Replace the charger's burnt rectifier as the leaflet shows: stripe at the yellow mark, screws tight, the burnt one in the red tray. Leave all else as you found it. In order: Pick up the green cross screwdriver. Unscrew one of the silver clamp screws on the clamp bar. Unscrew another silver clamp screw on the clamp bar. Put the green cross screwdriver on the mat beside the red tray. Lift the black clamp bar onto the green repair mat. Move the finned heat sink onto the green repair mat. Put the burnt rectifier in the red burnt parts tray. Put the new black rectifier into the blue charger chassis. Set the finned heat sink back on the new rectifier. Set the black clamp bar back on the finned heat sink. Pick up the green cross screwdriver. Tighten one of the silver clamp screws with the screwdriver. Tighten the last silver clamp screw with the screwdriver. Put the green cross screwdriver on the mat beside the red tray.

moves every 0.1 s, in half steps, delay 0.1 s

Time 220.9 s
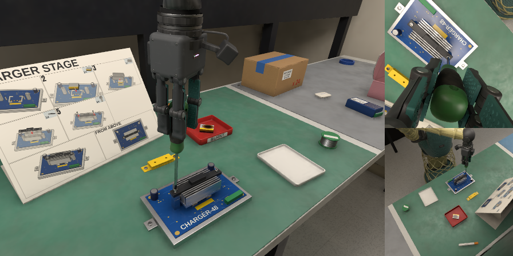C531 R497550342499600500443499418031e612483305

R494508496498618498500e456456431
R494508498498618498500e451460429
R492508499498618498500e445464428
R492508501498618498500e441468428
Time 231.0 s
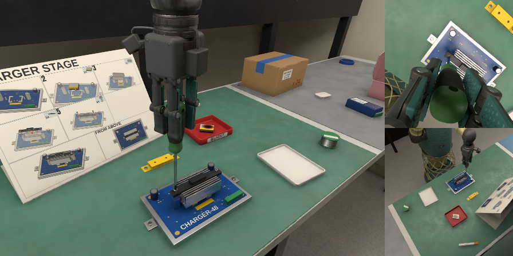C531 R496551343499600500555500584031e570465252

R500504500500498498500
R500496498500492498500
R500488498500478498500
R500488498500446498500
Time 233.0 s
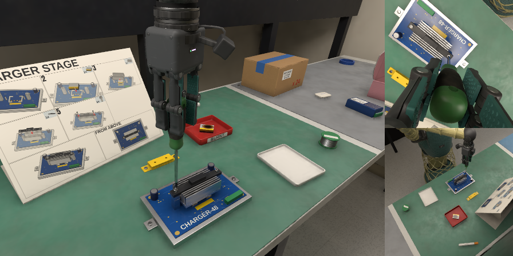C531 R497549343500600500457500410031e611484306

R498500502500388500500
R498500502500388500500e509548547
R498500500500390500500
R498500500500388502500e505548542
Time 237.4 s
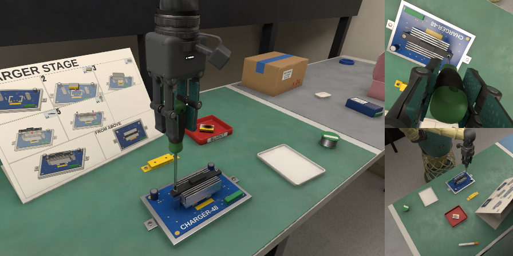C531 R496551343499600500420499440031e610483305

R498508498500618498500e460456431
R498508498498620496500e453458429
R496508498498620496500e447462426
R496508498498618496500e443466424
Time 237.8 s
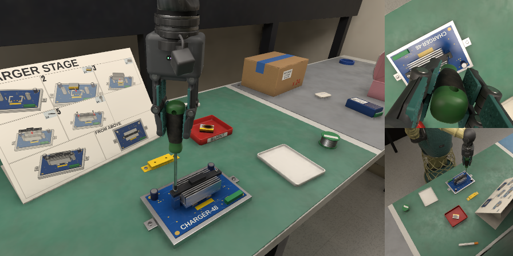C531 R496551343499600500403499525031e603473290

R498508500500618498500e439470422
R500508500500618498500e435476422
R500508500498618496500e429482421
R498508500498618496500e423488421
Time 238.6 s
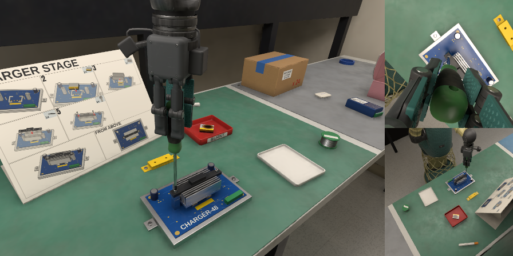C531 R496551343499600500540501592031e576465258

R500508498500526498500
hold
R500508500498502498500
hold
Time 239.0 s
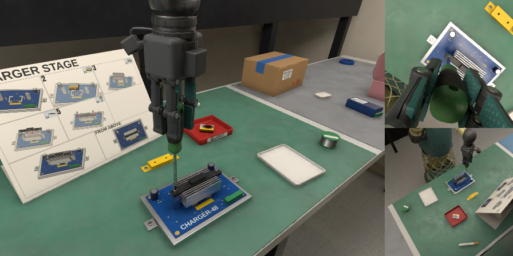C531 R496551343499600501555500584031e571465253

hold
R500506498
R500502498500498498500
R500494498500492498500
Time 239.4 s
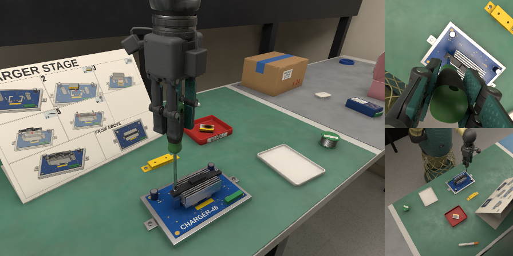C531 R496551343499600500555500584031e571465253

R500488498498480498500
R500486498498450498500
R498492498500416500500e557496552
R500498496500398500500e570498565
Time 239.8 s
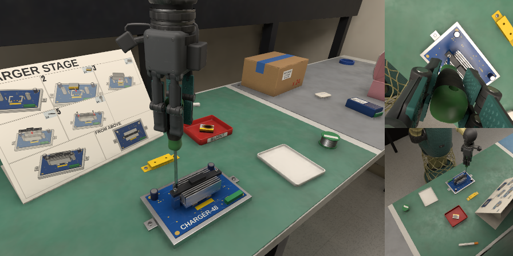C531 R495549343500600500530500596031e574465256

R502500496500390500500
R500498496500390502500e567510573
R500498496500390502500
R502498498500388500500e559522574
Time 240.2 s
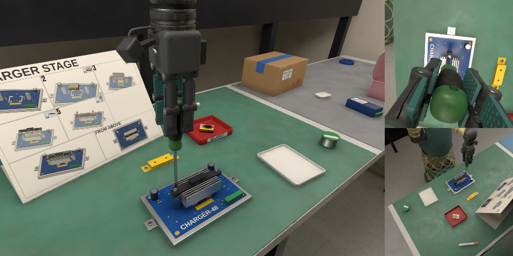C531 R496549342500600500449500586031e589466270

R502500498500388500500
R502500500500388500500e551532576
R504500498500388500500
R504500500500388500500e541540571
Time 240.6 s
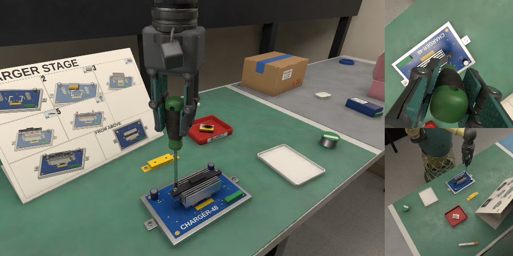C531 R496549342500600500400500507031e604473290

R502500500500390500500
R502500502500388500500e532544566
R502500502500388500500
R502500502500388500500e522548562
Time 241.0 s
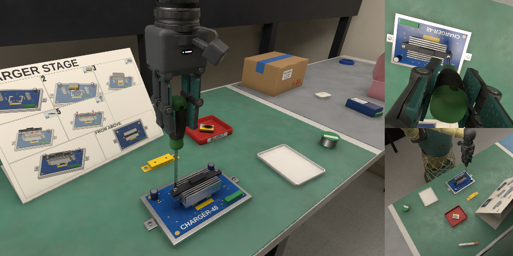C531 R497549342500600500422500438031e609480301

R500500502500388500500
R500500504500388500500e514550555
R500500504500388500500
R500502504500388500500e507548547
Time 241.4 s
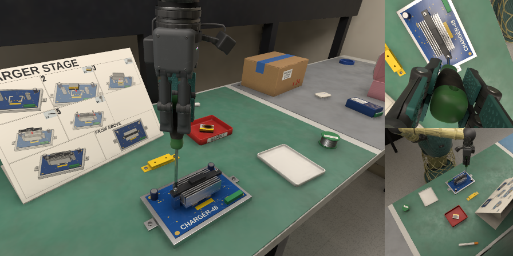C531 R497549343500600500506500400031e614493316

R498500502502390500500
R498500502502390500500e501546540
R496500502500392500500
R496502504500394500500e498546536
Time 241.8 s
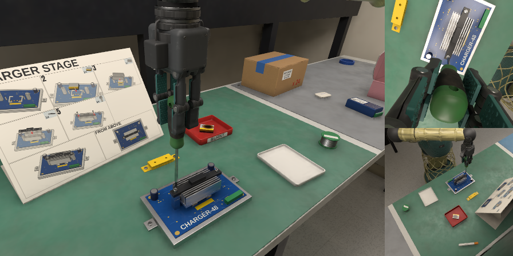C531 R497549344500600500578500438031e615503324

R496500502500394500500
R496500498500392500500e494542530
R496498498500392500500
R496500500500394500500e492540528
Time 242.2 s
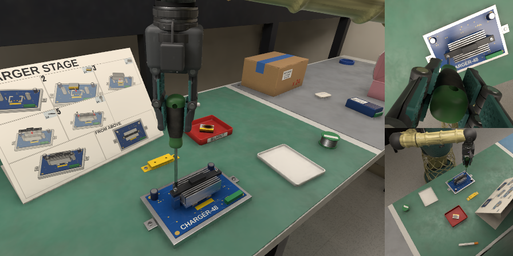C531 R496549344500600500599500514031e614512331

R496500498500394502500
R496502498500392502500e490540523
R496500496502392500500
R498500496502408500500e489532517
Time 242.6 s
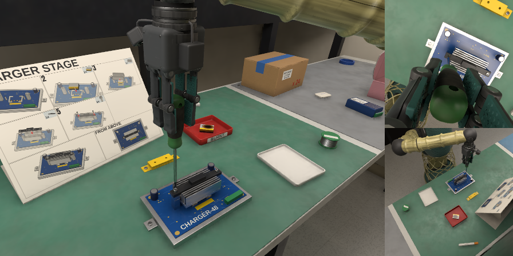C531 R495549344500600500558500582031e612520336

R498498496500438500500
R500500500500466500500
hold
hold
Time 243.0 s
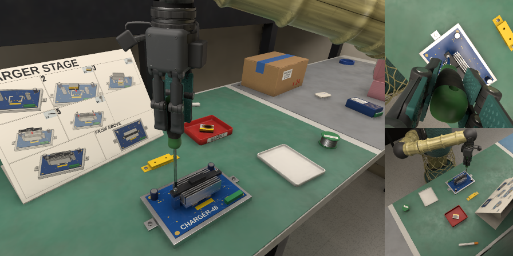C531 R495549344500600500530500595031e611523338

R498500498500500500500
hold
hold
R500502498
R500506498
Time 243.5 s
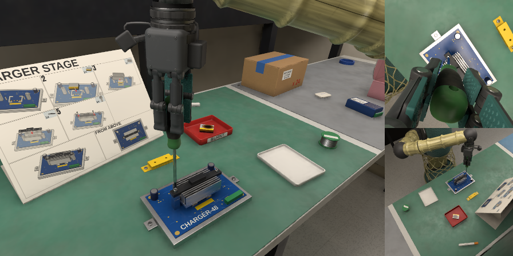C531 R495549343500600500530500595031e611523338

R500508500
R500510500500512498500
R500512500500532498500e502498500
R500510500500558500500e506490496
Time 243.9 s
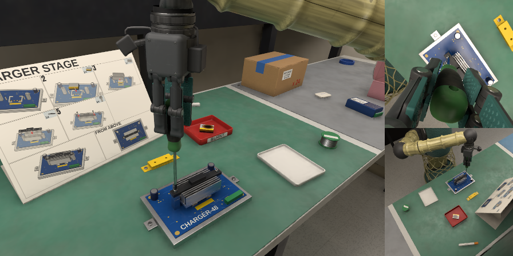C531 R495551343500600500536500593031e611523338

R502510504500586500500e509478489
R502508504498602500500e509470483
R502508502498606498500e507466478
R502508502500606498500e506464476
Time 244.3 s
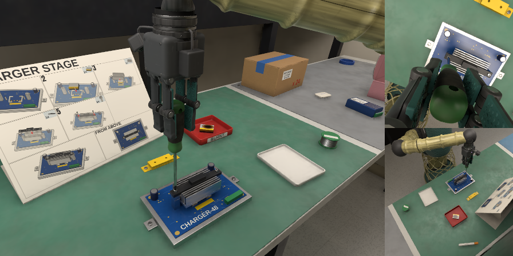C531 R496551344499600500585501552031e614517334

R502508500500608498500e506462476
R502508500500608498500e506462476
R502508500500608498500e504460472
R502508500498608498500e502458470
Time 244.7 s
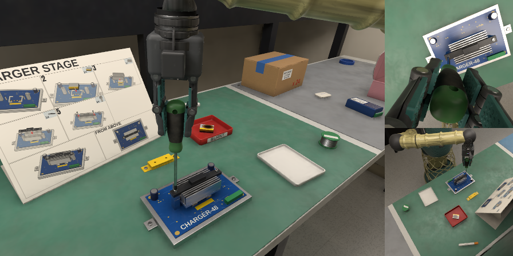C531 R496551344499600500599501484031e615510330

R502508498498606498500e500458468
R502508498500606498500e498458466
R500508496500608496500e494456464
R500508498498610496500e493454459
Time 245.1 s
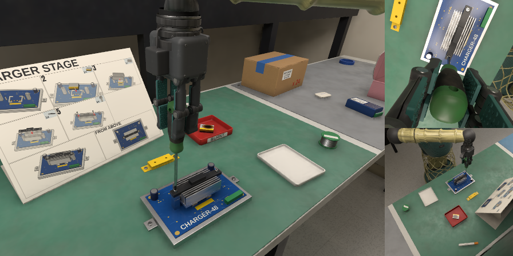C531 R497551343499600500556501417031e616501323

R500508496498614498500e491452455
R500508496500612498500e487452453
R500508496498614496500e481452449
R498508496498616496500e475452446
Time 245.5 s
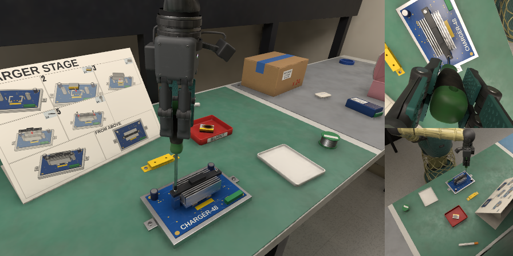C531 R497551343499600500476500403031e614491314

R496508496498616498500e472452442
R496508496498618498500e468452438
R496508498498618498500e462454435
R494508500498618498500e456456433
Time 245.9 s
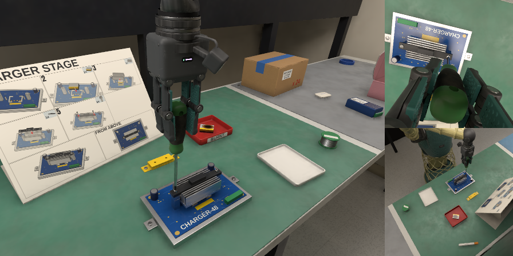C531 R497551342499600500410499457031e610480301

R496510500498618498500e451458429
R496510500498618498500e447462426
R496510500500620496500e441466424
R496510502498618496500e437472424
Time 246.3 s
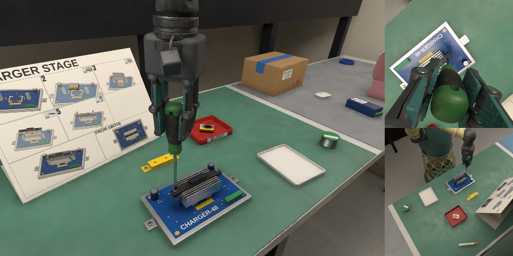C531 R496551342498600500415499553031e598470282

R498510504498618496500e433478423
R500510504498620496500e429482423
R500510502500618496500e425488423
R500510502500616496500e423494425
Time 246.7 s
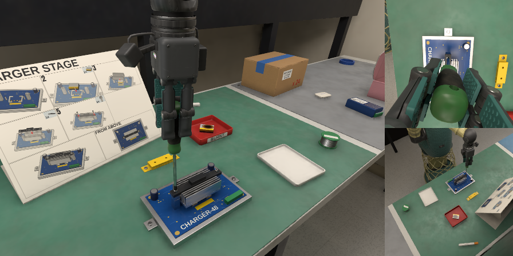C531 R495551343499600500488500599031e584466266

R500510502500602498500
R500510502500572498500
R500510500500542496500
R500510500500518496500
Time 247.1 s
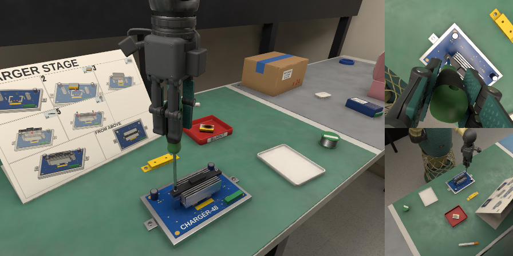C531 R495551343499600500548501588031e575465257

hold
hold
R502506500
R502502500
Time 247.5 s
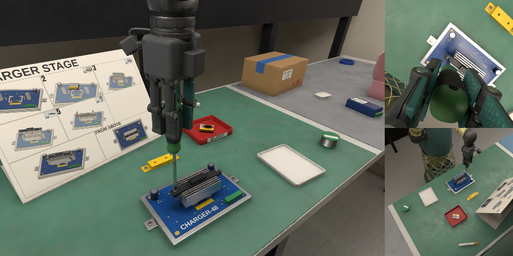C531 R495551343499600500555500584031e573466255

R502494498500492498500
R500488498500478498500
R500486496500446498500e536498534
R498492496500414498500e558498556
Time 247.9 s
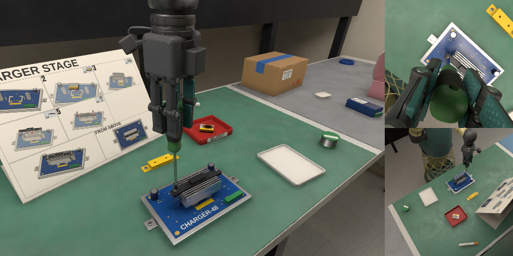C531 R495550343500600500548500588031e574465256

R500498496500396500500
R502500494498390502500
R502498494498390502500e565514572
R502498496500388500500e565520576
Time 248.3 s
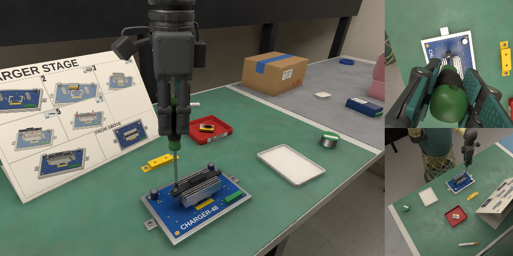C531 R495549342500600500466500594031e591466272

R504500496500388500500
R504500496500388500500e553528572
R504500496500390500500
R504500500500388500500e545536573
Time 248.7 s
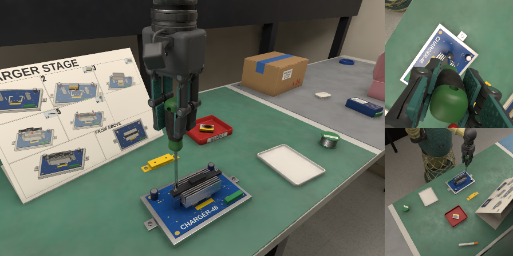C531 R496549341500600500411500547031e600471284

R504500500500388500500
R504500502500388500500e538544569
R504500502500388500500
R504500504500388500500e526548562
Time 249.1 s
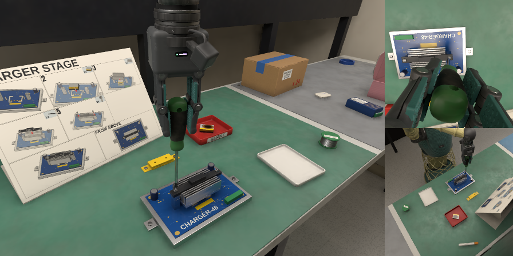C531 R497549342500600500407500464031e609479299

R502500504500388500500
R502500504500388500500e518550555
R500500504500388500500
R500500506500388500500e509550549
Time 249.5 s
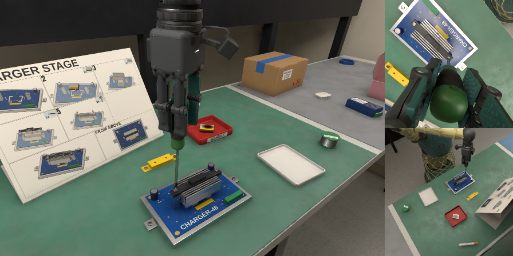C531 R498549343500600500476500403031e615492315

R498500504500390500500
R498500504500394500500e501546542
R496500504500394500500
R494502504500394500500e498544536
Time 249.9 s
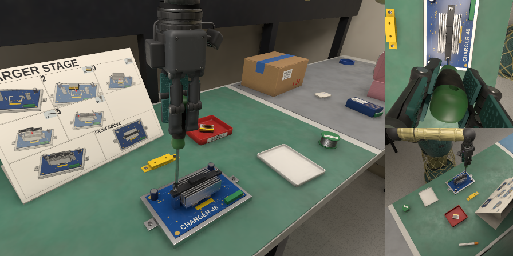C531 R497549344500600500547500412031e615500322

R494500502502394502500
R496500502502394502500e494542532
R494500500500392500500
R492500499500392500500e488542527
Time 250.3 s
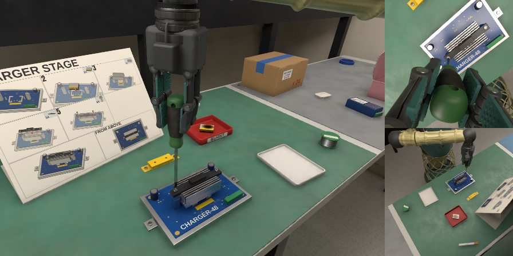C531 R496549344499600500596501474031e615509329

R492500497500394500500e488540525
R496500496502394500500e488538523
R496500496502392500500
R496500494500392500500e489536519
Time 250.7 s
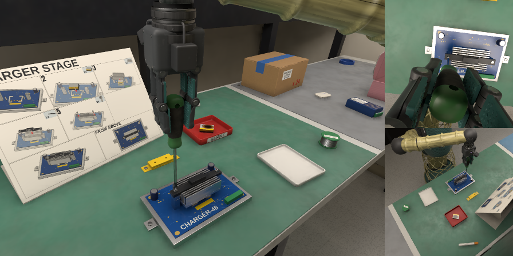C531 R495549344500600500579500561031e612519336

R496500496500408500500
R498502498500438500500
R498500498500468500500
R498498496500488500500e498508504
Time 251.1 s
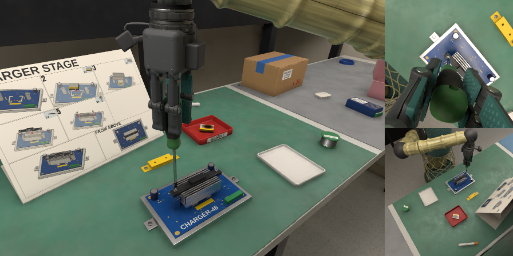C531 R495549344500600499533501595031e610524338

R500498498
R500500500
hold
R500502498
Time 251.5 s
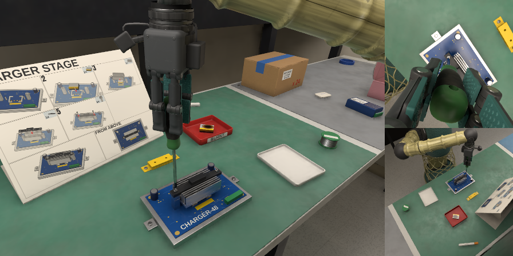C531 R494549343500600499530501595031e610524338

R500504500
R500506500
R500506498
R500508498502510500500
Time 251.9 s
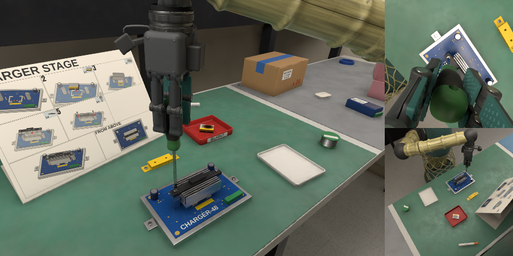C531 R494550343500600499530501595031e610525338

R500512500502532500500
R500512502500558500500e506488494
R500512506498586498500e507482490
R502510506498602498500e507474486
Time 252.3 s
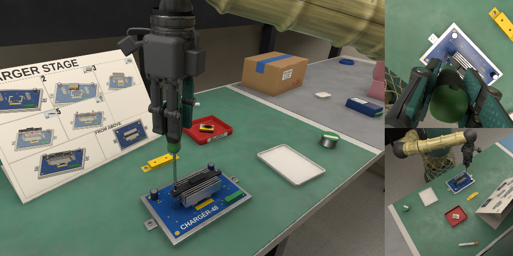C531 R495551343499600500558500581031e612521337

R502510504500606498500e509470483
R504510502500606498500e509466479
R504510502498608498500e510464477
R504510502498608498500e508462476
